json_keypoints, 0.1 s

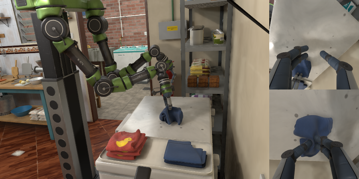R 584 28 101, 9 18 -98, -38 91 14, 2, tips 0 -13 145, 12 7 146, -12 6 147. L 538 285 182, 9 -8 -99, 89 45 4, 31, tips 0 24 145, 12 -23 147, -12 -23 147. Base. Camera 791 -1122 598, -32 90 -30, 95 31 -9
{"right": {"points": [574.2, 6.5, 218.9, 588.7, 18.3, 99.8, 580.2, 38.7, 102.9], "thumb": [0.0, -12.6, 144.6], "index": [11.5, 7.0, 146.2], "middle": [-11.5, 6.4, 147.4]}, "left": {"points": [527.4, 295.2, 301.6, 560.4, 296.5, 183.4, 515.0, 273.7, 181.5], "thumb": [0.0, 24.5, 145.0], "index": [11.5, -23.3, 146.5], "middle": [-11.5, -23.4, 146.5]}, "base": [0.0, 0.0, 0.000]}

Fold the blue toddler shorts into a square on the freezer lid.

{"right": {"points": [573.6, 1.7, 198.2, 586.4, 6.8, 78.6, 579.4, 25.5, 80.3], "thumb": [0.0, 1.6, 138.8], "index": [11.5, -2.9, 141.5], "middle": [-11.5, -6.9, 141.4]}, "left": {"points": [527.4, 295.3, 301.5, 560.6, 296.7, 183.4, 514.8, 273.7, 181.4], "index": [11.5, -23.4, 146.3], "middle": [-11.5, -24.3, 147.0]}, "base": [0.0, 0.2, 0.000]}
